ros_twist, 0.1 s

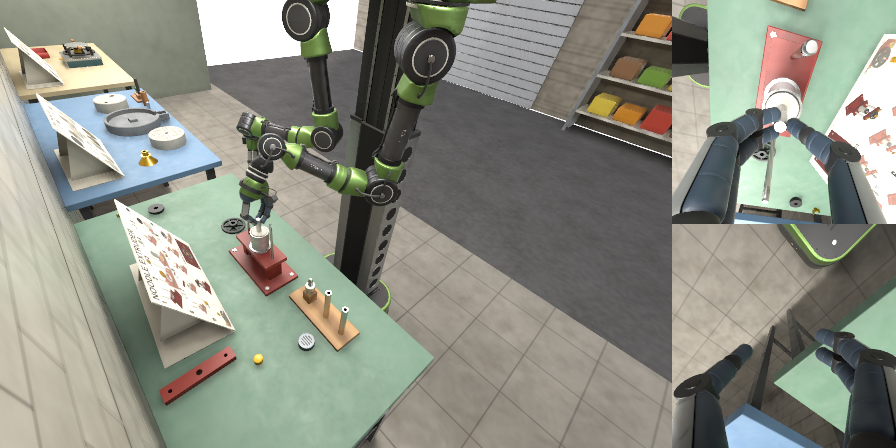R 156 -492 77, 0 1 -100, 64 77 0, 70, tips 0 -44 146, 12 43 147, -12 43 147. L 433 2 213, 0 0 -100, 99 14 0, 6, tips 0 11 145, 12 -12 146, -12 -12 146. Base. Camera 787 679 856, -55 -52 -65, -74 67 9

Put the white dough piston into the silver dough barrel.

right_twist: {linear: {x: 0.000, y: 0.000, z: 0.000}, angular: {x: 0.00, y: 0.00, z: 0.00}}
right_gripper: {position: 0.070}
right_thumb: {thumb_x: 0.000, thumb_y: 0.000, thumb_z: 0.000}
right_index: {index_x: 0.000, index_y: 0.000, index_z: 0.000}
right_middle: {middle_x: 0.000, middle_y: 0.000, middle_z: 0.000}
left_twist: {linear: {x: -0.006, y: 0.007, z: -0.027}, angular: {x: 0.00, y: 0.00, z: 0.00}}
left_gripper: {position: 0.000}
left_thumb: {thumb_x: 0.000, thumb_y: 0.000, thumb_z: 0.000}
left_index: {index_x: 0.000, index_y: 0.000, index_z: 0.000}
left_middle: {middle_x: 0.000, middle_y: 0.000, middle_z: 0.000}
cmd_vel: {linear: {x: 0.000, y: 0.000}, angular: {z: 0.00}}
